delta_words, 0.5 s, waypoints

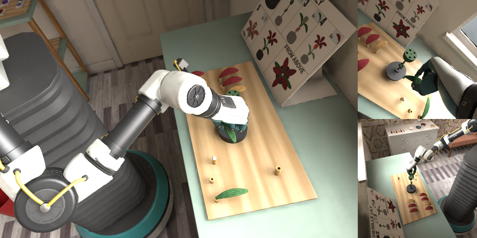R 36 564 373, -6 100 3, 96 5 26, 6, tips 15 31 124, 16 60 125, 6 44 71, -10 41 62, -21 40 57. Base. Camera 712, -13 80 58, 99 16 0

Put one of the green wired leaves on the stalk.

R left 7 up 9 away 22 cw 38 tipright 2 close 6t500503499i500497499m500500500r500500500l500500500 B500500500
